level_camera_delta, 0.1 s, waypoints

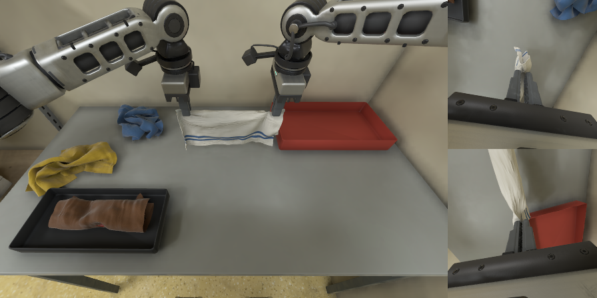R 136 304 402, 0 99 12, 1 -12 99, 3. L -97 303 404, 0 99 12, 1 -12 99, 8. Base. Head 0 49. Camera 488, 0 75 66, 100 0 0

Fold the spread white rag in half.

R500498519501500500501 L501498518501500500497 B500500500 E500501
